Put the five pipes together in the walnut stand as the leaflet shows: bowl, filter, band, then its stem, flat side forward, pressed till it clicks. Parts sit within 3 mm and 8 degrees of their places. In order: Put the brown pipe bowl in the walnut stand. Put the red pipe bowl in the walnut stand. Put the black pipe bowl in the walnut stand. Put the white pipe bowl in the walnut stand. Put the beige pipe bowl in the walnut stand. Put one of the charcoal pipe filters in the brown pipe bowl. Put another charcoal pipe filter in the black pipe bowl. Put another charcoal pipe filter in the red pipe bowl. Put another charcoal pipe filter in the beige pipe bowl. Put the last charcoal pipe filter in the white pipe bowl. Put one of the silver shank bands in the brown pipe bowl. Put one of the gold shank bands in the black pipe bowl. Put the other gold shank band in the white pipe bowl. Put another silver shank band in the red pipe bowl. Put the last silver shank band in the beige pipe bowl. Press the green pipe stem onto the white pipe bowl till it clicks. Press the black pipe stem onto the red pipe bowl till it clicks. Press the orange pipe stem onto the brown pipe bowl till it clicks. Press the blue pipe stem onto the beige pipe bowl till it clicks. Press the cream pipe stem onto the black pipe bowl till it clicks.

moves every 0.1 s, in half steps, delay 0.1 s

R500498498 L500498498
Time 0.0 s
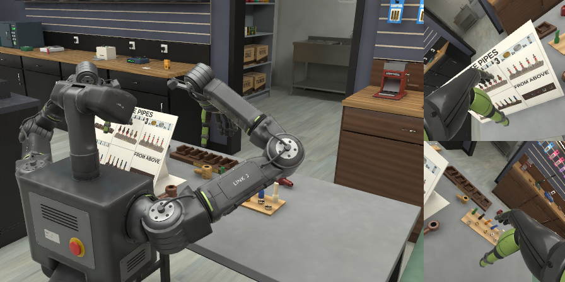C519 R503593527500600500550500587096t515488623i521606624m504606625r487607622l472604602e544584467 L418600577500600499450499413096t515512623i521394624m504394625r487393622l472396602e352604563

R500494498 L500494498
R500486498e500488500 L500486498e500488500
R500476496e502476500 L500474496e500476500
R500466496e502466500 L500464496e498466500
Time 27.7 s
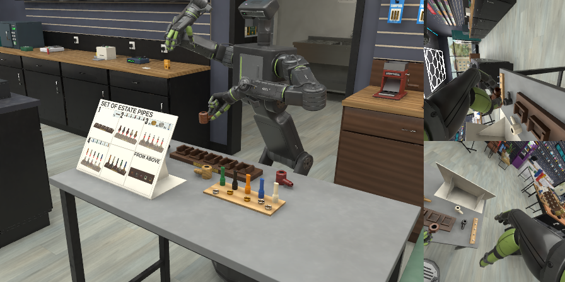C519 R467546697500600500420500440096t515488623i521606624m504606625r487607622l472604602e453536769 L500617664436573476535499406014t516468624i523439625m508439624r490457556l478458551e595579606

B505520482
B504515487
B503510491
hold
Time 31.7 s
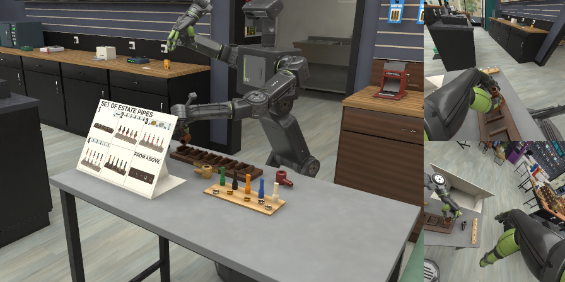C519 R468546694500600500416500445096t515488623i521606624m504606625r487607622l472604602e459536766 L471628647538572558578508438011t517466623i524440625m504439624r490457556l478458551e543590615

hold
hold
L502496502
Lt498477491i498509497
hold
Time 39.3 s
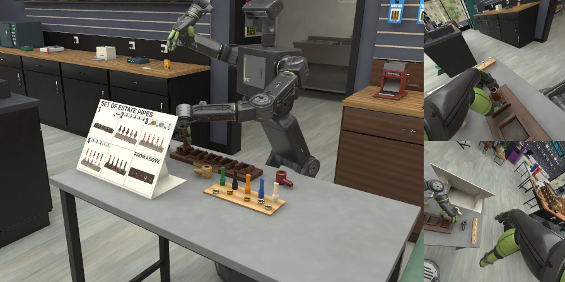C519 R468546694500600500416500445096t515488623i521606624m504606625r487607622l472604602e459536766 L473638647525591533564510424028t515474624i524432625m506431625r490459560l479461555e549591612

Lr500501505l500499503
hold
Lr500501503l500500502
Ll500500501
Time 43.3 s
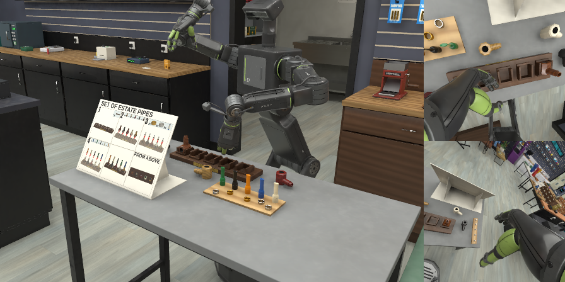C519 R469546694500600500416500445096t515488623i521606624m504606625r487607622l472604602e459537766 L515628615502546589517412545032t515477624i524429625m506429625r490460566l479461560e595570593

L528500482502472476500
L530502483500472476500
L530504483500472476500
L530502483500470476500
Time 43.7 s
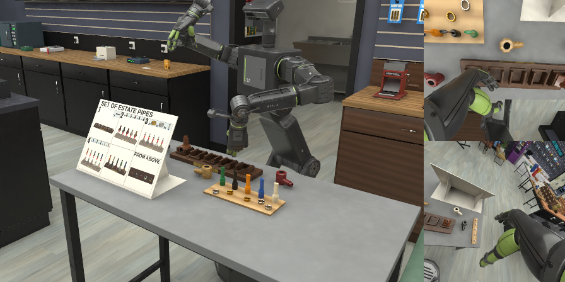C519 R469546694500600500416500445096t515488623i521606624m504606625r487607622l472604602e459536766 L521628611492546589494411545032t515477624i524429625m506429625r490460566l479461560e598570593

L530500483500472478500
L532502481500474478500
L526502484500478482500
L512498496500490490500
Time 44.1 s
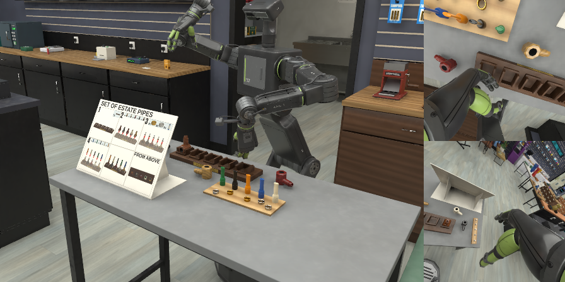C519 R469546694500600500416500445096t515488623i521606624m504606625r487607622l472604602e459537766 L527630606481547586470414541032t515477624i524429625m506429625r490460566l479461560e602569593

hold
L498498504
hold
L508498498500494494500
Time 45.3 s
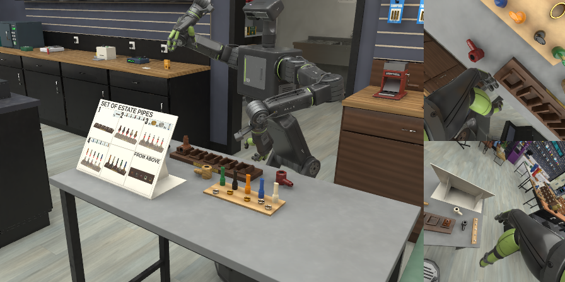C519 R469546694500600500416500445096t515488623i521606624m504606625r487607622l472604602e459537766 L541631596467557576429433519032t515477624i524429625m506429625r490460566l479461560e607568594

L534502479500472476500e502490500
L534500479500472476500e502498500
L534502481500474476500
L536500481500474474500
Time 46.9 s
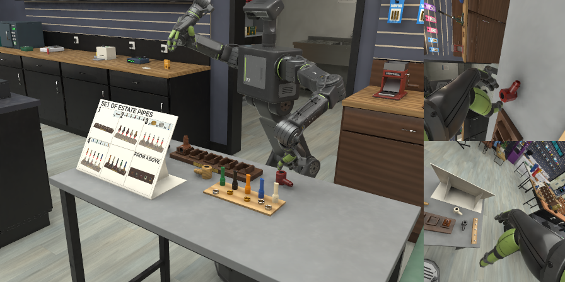C519 R469546694500600500416500445096t515488623i521606624m504606625r487607622l472604602e459536766 L569638576467582547415496448032t515477624i524429625m506429625r490460566l479461560e607569594

L510532496498492492500
L502520502
L500508504
hold
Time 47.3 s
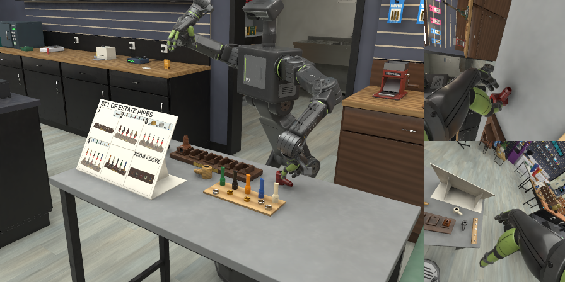C519 R469546694500600500416500445096t515488623i521606624m504606625r487607622l472604602e459536766 L571645574469584545418501443032t515477624i524429625m506429625r490460566l479461560e604572594

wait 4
L500496504
hold
L500496504
hold
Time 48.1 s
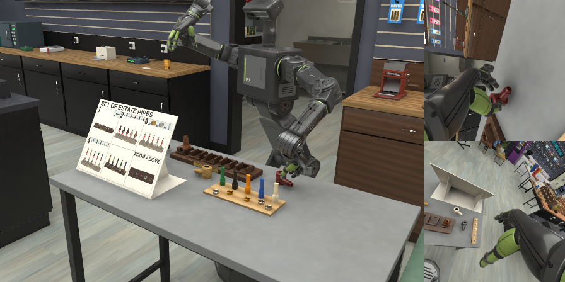C519 R469546694500600500416500445096t515488623i521606624m504606625r487607622l472604602e459536766 L571645574469584545418500443032t515477624i524429625m506429625r490460566l479461560e604573594

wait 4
L502502504
L502506504502500502500
L502512504
L500518502
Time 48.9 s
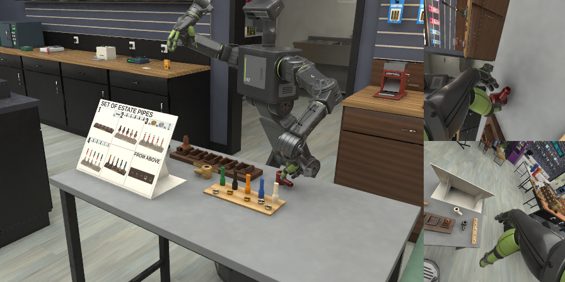C519 R469546694500600500416500445096t515488623i521606624m504606625r487607622l472604602e459536766 L571646575468583546418500443032t515477624i524429625m506429625r490460566l479461560e604573594

L500522502
L502520504t500497500i500503500m500503500
L502514504t500494499i500503499r500500499l500500499
Lt500498500i500503500r499500500
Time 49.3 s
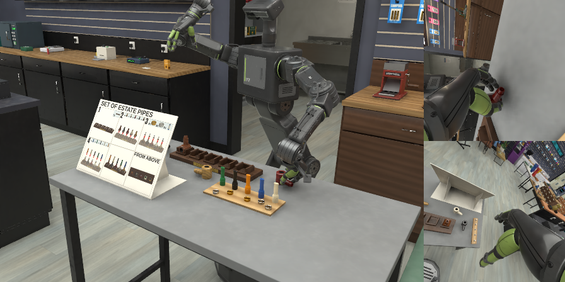C519 R469546694500600500416500445096t515488623i521606624m504606625r487607622l472604602e459536766 L571651575468583546418500443030t515476624i524431625m506430625r490460566l479461560e602575594

L500500502t500493499i499504499m500503499r500500499
Lt500499501i500503500m500504500r500500501
Lt500498500m500502500l501500500
Lt500494499i500503500m500504500r500500499l501499499
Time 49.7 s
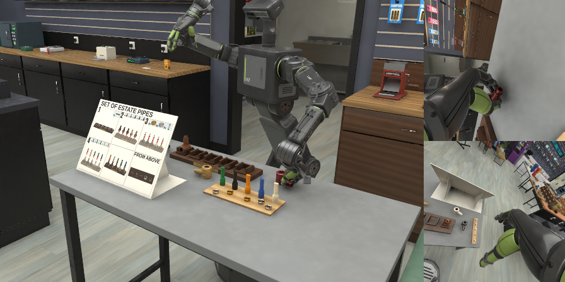C519 R469546694500600500416500445096t515488623i521606624m504606625r487607622l472604602e459536766 L571652575468583546418500443021t515471624i523435625m506434625r490460566l478461559e601576594

Lt500498501i500502501m500503501r500499500l500500501
Lt500498501i500503501m500504501
Lt500501500i500499500m500501500r500500501l500500501
Lt501489496i499504498m500505497r500500498l500500499
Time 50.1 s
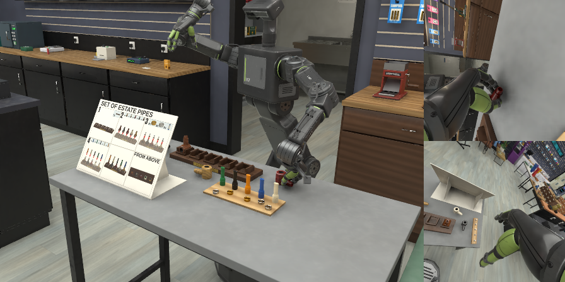C519 R469546694500600500416500445096t515488623i521606624m504606625r487607622l472604602e459536766 L571652575468583546418500443018t515470625i524437626m506436626r490459566l478461560e601576594

Lt502478492i499509496m500509495r500500497l501500497
Lt503474490i498512496m500512495
Lm499512495r500500497l501499497
Lt502476490i498512496m499513494r500500497
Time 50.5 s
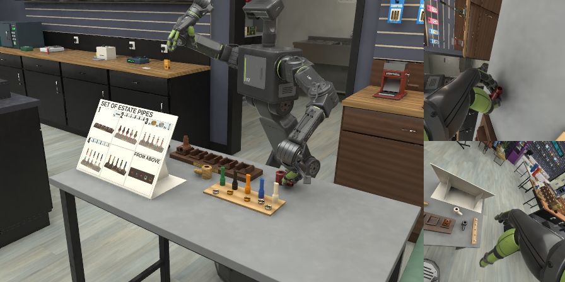C519 R469546694500600500416500445096t515488623i521606624m504606625r487607622l472604602e459536766 L571652574468583546418500443015t516467623i523437625m507437625r490460563l479461557e601576594

Li499513496l501499498
Lr500500497l500500498
L502492504t502476491m500513495l500500498
L500468504500502500500e506480500
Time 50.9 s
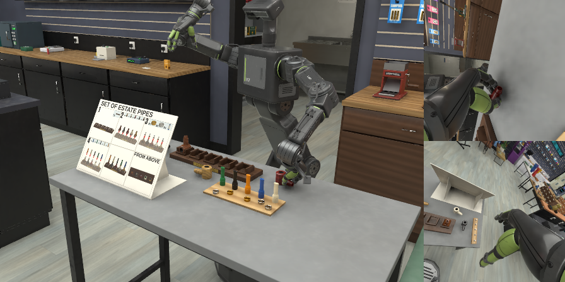C519 R469546694500600500416500445096t515488623i521606624m504606625r487607622l472604602e459536766 L571652575468583546418500443014t516467623i524438625m506437625r490460560l479460554e601576594

L498444504500506504500r500499497l500499498
L492444508502514512500
L490460512504522520500
L484476514506526524500r499499499l500499499
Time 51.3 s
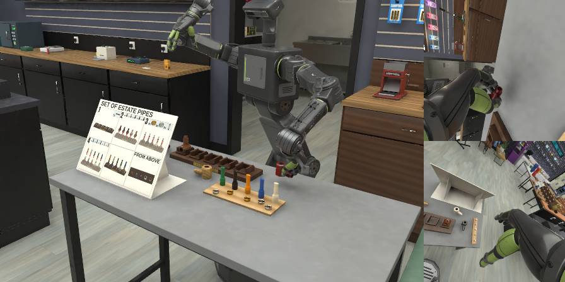C519 R469546694500600500416500445096t515488623i521606624m504606625r487607622l472604602e459536766 L570642575467581549414495449014t516467624i524438625m507437625r490459557l479459552e605571594

L484486514506528524500
L484490514506528524500
L484490512506526524500i498512496m499513494r500499499l500500499
L484492514506526524500
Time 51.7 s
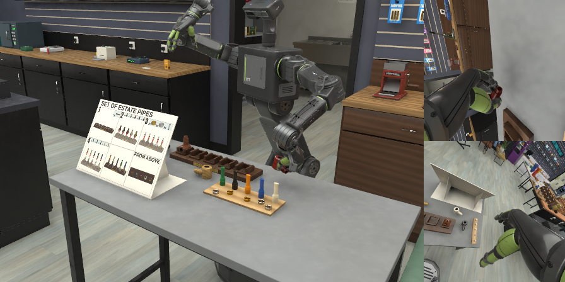C519 R469546694500600500416500445096t515488623i521606624m504606625r487607622l472604602e459536766 L566639578464572559408480467014t516467624i524438625m507437625r490458557l478458552e606570594

L486492514504528526500
L486492514504528526500
L484490514506528524500
L484492514506528524500
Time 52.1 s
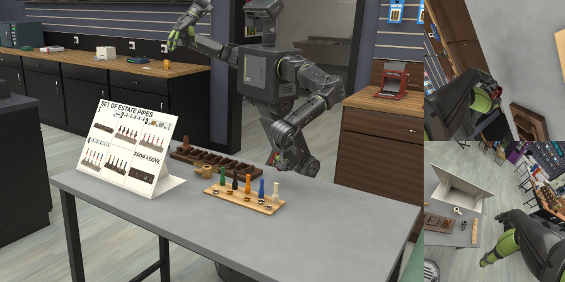C519 R469546694500600500416500445096t515488623i521606624m504606625r487607622l472604602e459536766 L563638581464563569408463486014t516467624i524438625m506437625r490457556l478458551e607570594

L482492514504526524500
L482492514504526524500
L484490514506528524500
L484490514506528524500
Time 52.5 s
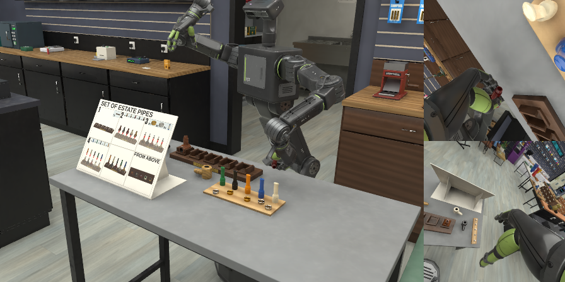C519 R469546694500600500416500445096t515488623i521606624m504606625r487607622l472604602e459536766 L559636584469554578415447503014t516467624i524438625m506437625r490457556l478458551e607570594

L482490514504526524500
L482492514504526524500
L482492514506528526500
L482490514506528524500e490496498
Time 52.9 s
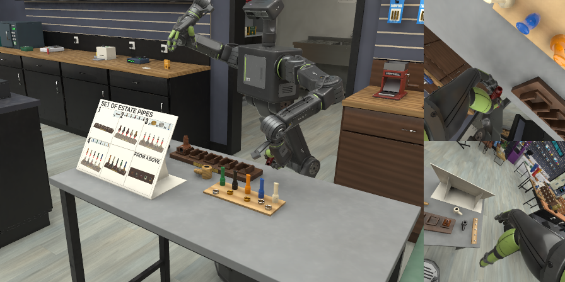C519 R469546694500600500416500445096t515488623i521606624m504606625r487607622l472604602e459536766 L555634586477546586429432517014t516467624i524438625m506437625r490457556l478458551e606570594

L484490516504528524500e492494498
L482490516504526524500
L484490514506526524500
L482492514506528524500
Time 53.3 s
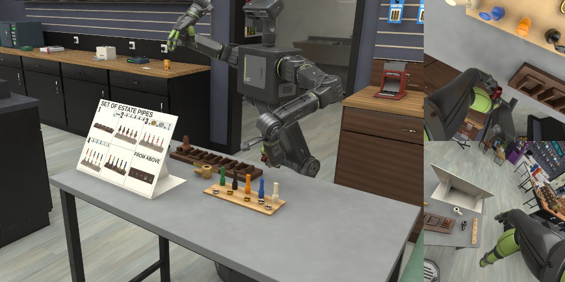C519 R469546694500600500416500445096t515488623i521606624m504606625r487607622l472604602e459536766 L552633589487539591447420527014t516467624i524438625m506437625r490457556l478458551e605570594

L482492516504526524500
L480490516504526526500
L480490518506526526500
L478490520506526526500
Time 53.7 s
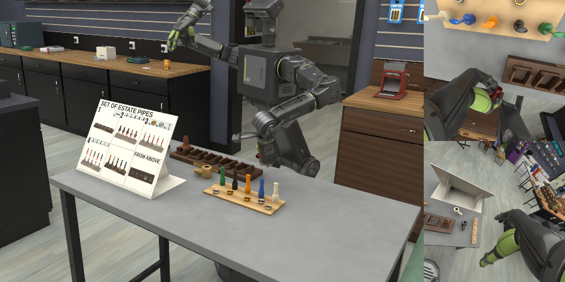C519 R469546694500600500416500445096t515488623i521606624m504606625r487607622l472604602e459536766 L548631592499535594470411533014t516467624i524438625m506437625r490457556l478458551e604570594

L478490520506526526500
L476490520506524526500
L474490522508524526500
L474490526508524526500
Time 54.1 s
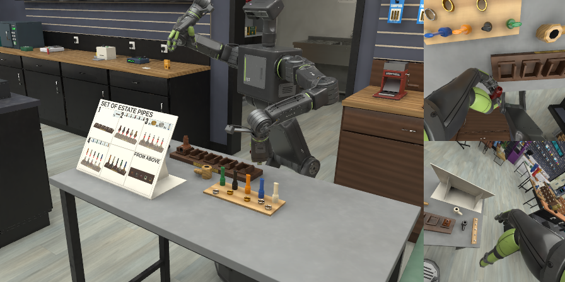C519 R469546694500600500416500445096t515488623i521606624m504606625r487607622l472604602e459536766 L543629596511532594495405532014t516467624i524438625m506437625r490457556l478458551e602571594

L474490526506524528500
L472490526508522528500
L470490527508522528500
L469490529508522528500e480502498
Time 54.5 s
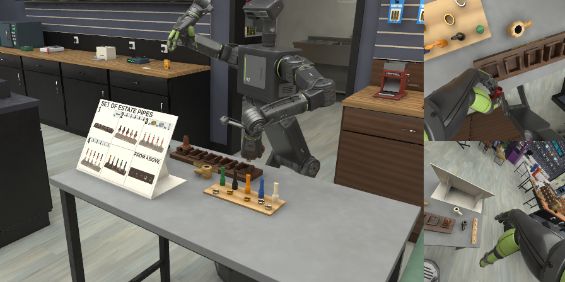C519 R469546694500600500416500445096t515488623i521606624m504606625r487607622l472604602e459536766 L537628601522529593520405525014t516467624i524438625m506437625r490457556l478458551e600572594

L467490529510522528500
L467490529510522528500
L467492529508522528500
L469490529508520528500
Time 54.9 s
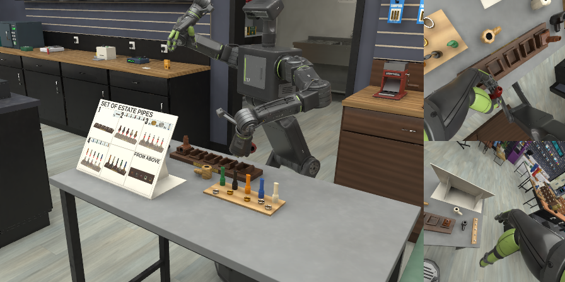C519 R469546694500600500416500445096t515488623i521606624m504606625r487607622l472604602e459536766 L530626606531529590544411514014t516467624i524438625m506437625r490457556l478458551e596574593

L472490526508518526500
L484494518506512516500
L494496508502504506500
hold
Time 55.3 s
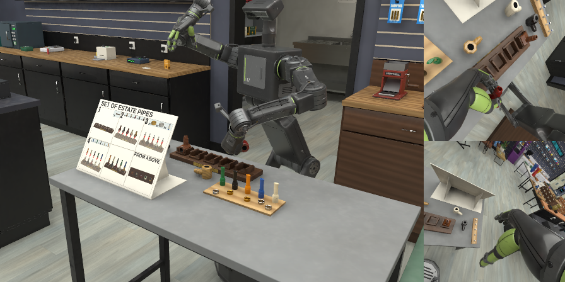C519 R469546694500600500416500445096t515488623i521606624m504606625r487607622l472604602e459536766 L525625610537530588558419504014t516467624i524438625m506437625r490457556l478458551e592576594

L502498502t503475490
hold
hold
L502498502
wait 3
L490496512504510512500
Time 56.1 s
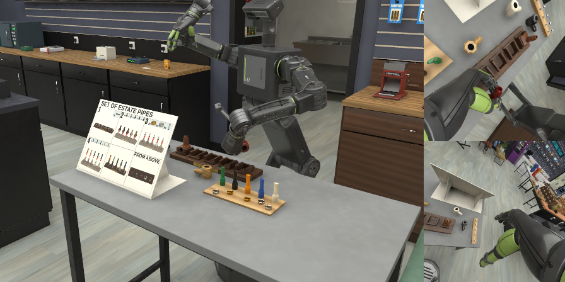C519 R469546694500600500416500445096t515488623i521606624m504606625r487607622l472604602e459536766 L525625610537531588558419504014t516467624i524438625m506437625r490457556l478458551e592576594

L476492522506518524500
L472492526508522528500
L472492524507522530500
L474492522507522530500
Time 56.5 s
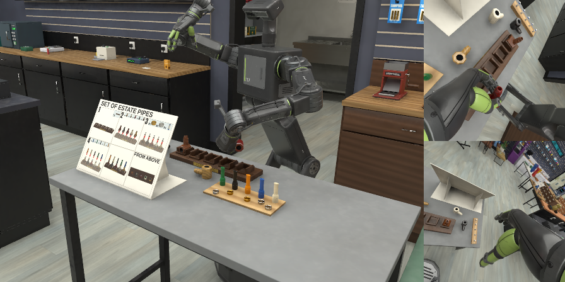C519 R469546694500600500416500445096t515488623i521606624m504606625r487607622l472604602e459536766 L521625614543533584571430492014t516467624i524438625m506437625r490457556l478458551e589578594

L476492520509520530500
L478494518509520530500
L480494516507520530500
L480494514507520530500e470506505
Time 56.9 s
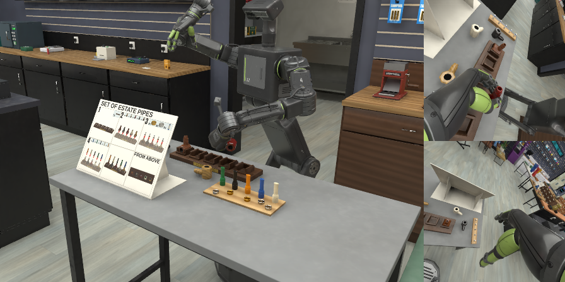C519 R469546694500600500416500445096t515488623i521606624m504606625r487607622l472604602e459536766 L515624617547539579582449475014t516467624i524438625m506437625r490457556l478458551e584581595

L480496514508520528500e468508507
L480494514506520528500
L480494514507520530500
L480494514507520530500
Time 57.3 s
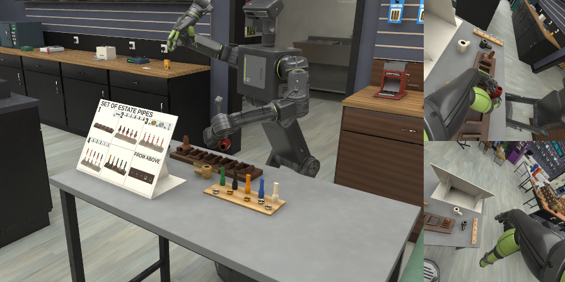C519 R469546694500600500416500445096t515488623i521606624m504606625r487607622l472604602e459536766 L511623619550546574587470460014t516467624i524438625m506437625r490457556l478458551e578583596

L482496514507520530500
L482498512507520530500
L482502512508520528500
L482512514508518528500
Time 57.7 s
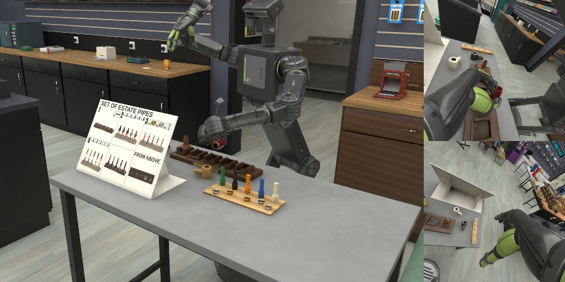C519 R469546694500600500416500445096t515488623i521606624m504606625r487607622l472604602e459536766 L506624621550554568583495444014t516467624i524438625m506437625r490457556l478458551e569587600

L484522512506516524500
L492526508504510516500
L500524504
L504516502
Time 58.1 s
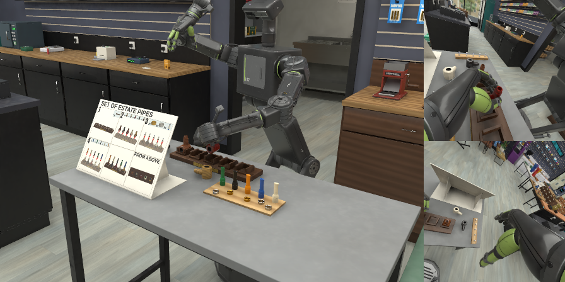C519 R468546694500600500416500445096t515488623i521606624m504606625r487607622l472604602e459536766 L503629622548557567578507438014t516467624i524438625m506437625r490457556l478458551e565590602

L502504502498502500500
hold
L500496502500500500500
hold
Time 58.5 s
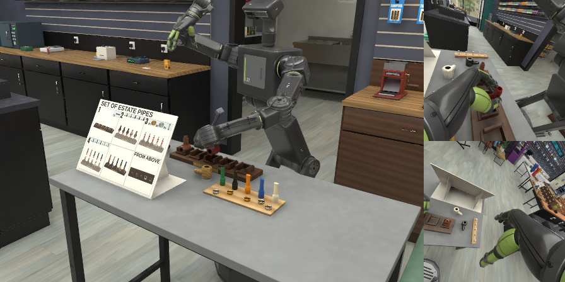C519 R469546694500600500416500445096t515488623i521606624m504606625r487607622l472604602e459536766 L503631622548558566578507437014t516467624i524438625m506437625r490457556l478458551e564591603

hold
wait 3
L500500500500502500500
L498502498498502498500
L498504500498502498500
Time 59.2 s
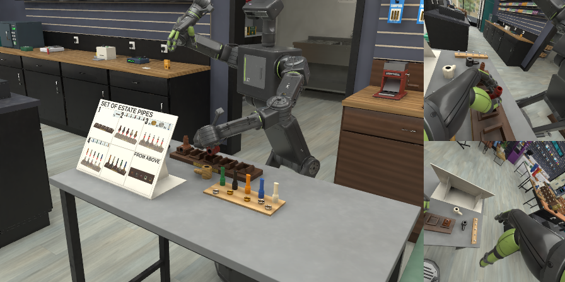C519 R469546694500600500416500445096t515488623i521606624m504606625r487607622l472604602e459536766 L503631622548557566577507437014t516467624i524438625m506437625r490457556l478458551e563591603

L500504502
L502510502
L502514502
L504518504
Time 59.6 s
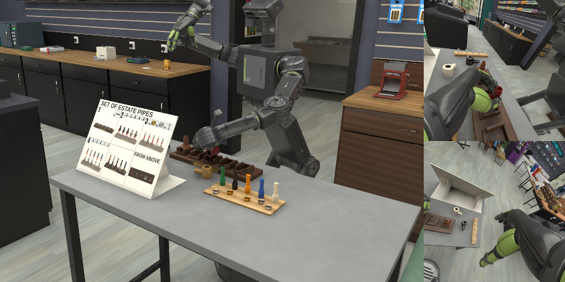C519 R468546694500600500416500445096t515488623i521606624m504606625r487607622l472604602e459536766 L503633622550557565577506436014t516467624i524438625m506437625r490457556l478458551e561592604

L506518506
L506518506
L504516504
L502510504
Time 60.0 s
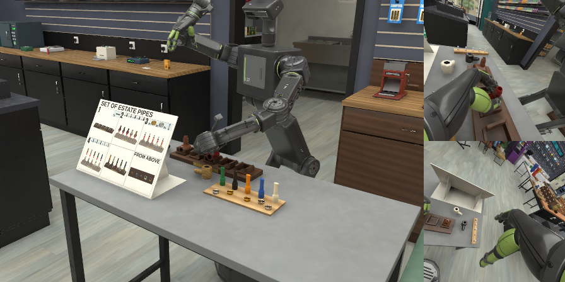C519 R469546694500600500416500445096t515488623i521606624m504606625r487607622l472604602e459536766 L503637622550557565577506436014t516467624i524438625m506437625r490457556l478458551e561594605

L500504504
hold
hold
hold
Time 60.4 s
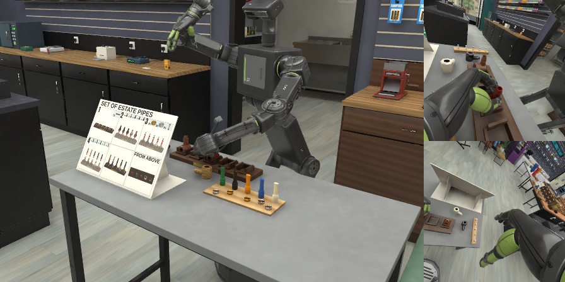C519 R469546694500600500416500445096t515488623i521606624m504606625r487607622l472604602e459536766 L503639622550557565577506436014t517467624i524438625m506437625r490457556l478458551e560595606

Lt501487495i498506498m500506497
Lt501500500i500501500m500501500
Lt500502500i500498500m500498500
Lt500504500i501496500m500496500
L504500502i500496500m500496500
hold
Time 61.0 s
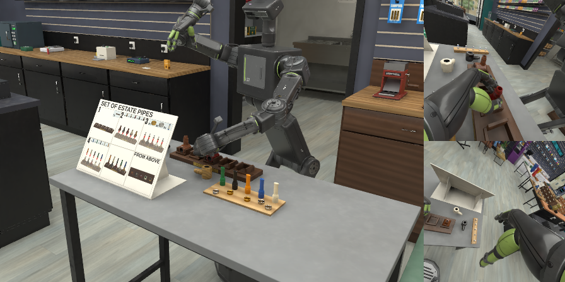C519 R468546694500600500416500445096t515488623i521606624m504606625r487607622l472604602e459536766 L503639622550557565577506436021t517471624i525435625m506434625r490457556l478458551e560595606

Lt500502500i500499500m500499500
Lt499502500i500499500r500502503l500501501
Lr500502506l501502505
Li499499500r500501505
Lr500500503
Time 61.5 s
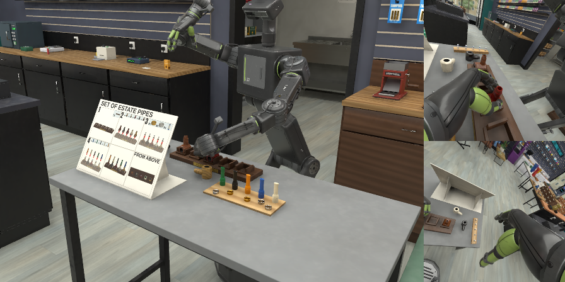C519 R469546694500600500416500445096t515488623i521606624m504606625r487607622l472604602e459536766 L503639622550557565577506436025t516473624i525433625m507433625r490459559l478460552e560595606

Lr500500502l500500504
Lt499501501r500500502l500500504
L502482504t499503501i500497501m500497501r500500502
L502456504i500497500r500500502e510478484
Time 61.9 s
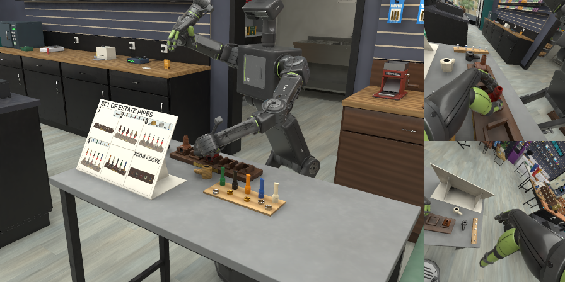C519 R469546694500600500416500445096t515488623i521606624m504606625r487607622l472604602e459536766 L503639622550557565577506436027t515474624i524432625m507433625r490459563l478461558e560595606

L502434502t500502500m500497500r500500502e514468480
L500426502e514468484
L498424504498500502500t500501500r500500502
L494424508496498504500
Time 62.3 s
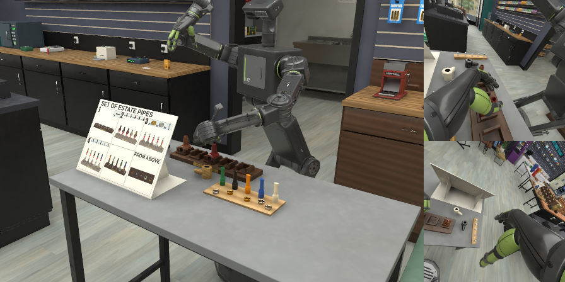C519 R469546694500600500416500445096t515488623i521606624m504606625r487607622l472604602e459536766 L503623622549558564577506436032t515477624i524429625m507429625r490459565l478461559e565587601

L486426516490498508500
L476430526482498512500
L467450531476498516500
L463482537474496520500e496476496
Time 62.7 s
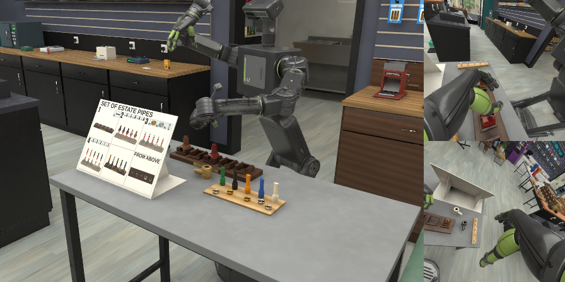C519 R469546694500600500416500445096t515488623i521606624m504606625r487607622l472604602e459536766 L499611626544568559577504437033t515477625i524429625m507429625r490459566l478461559e567582599

L459504539472496522500e494480498
L459512537472496522500
L461514539472496522500
L461514539472496522500
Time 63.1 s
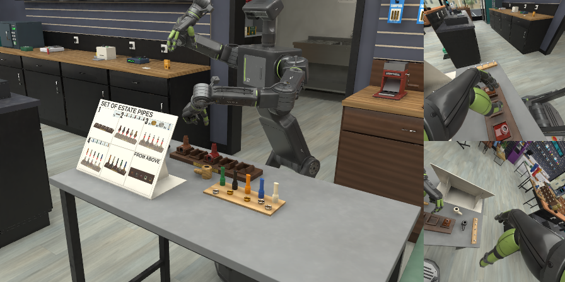C519 R468546694500600500416500445096t515488623i521606624m504606625r487607622l472604602e459536766 L489612633531584543579503438033t515477625i524429625m507429625r490459566l478461559e566578599

L461514539472496520500
L461512541470496519500
L461512539470496521500
L461516539472498522500
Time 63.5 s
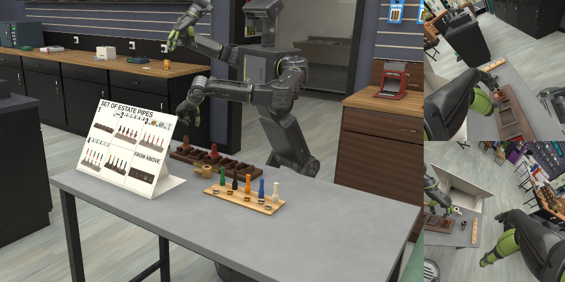C519 R468546694500600500416500445096t515488623i521606624m504606625r487607622l472604602e459536766 L479616641517596523580500440033t515477625i524429625m507429625r490459566l478461559e563576599

L463516539472498522500
L461514541472496522500e468484513
L463514539472496522500
L463516539470496521500
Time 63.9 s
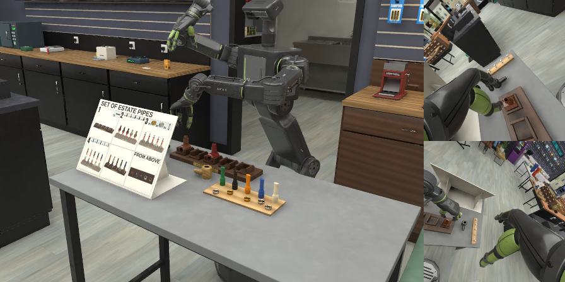C519 R468546694500600500416500445096t515488623i521606624m504606625r487607622l472604602e459536766 L470620648502600502581500442033t515477625i524429625m507429625r490459566l478461559e557574602

L463518539470496519500
L461518539472498520500
L461520539472498522500
L463522539470496521500
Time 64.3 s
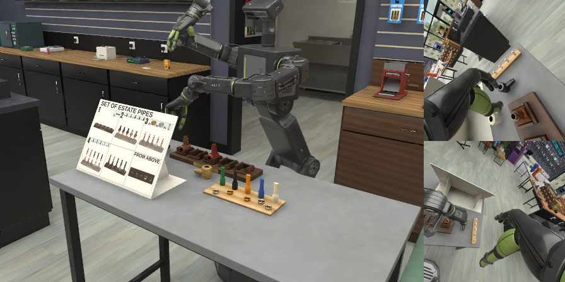C519 R468546694500600500416500445096t515488623i521606624m504606625r487607622l472604602e459536766 L460625656487597480583499444033t515477625i524429625m507429625r490459566l478461559e548572607

L463530537470496521500
L461544537472498522500
L469558529478498518500e463538543
L482566520484498512500
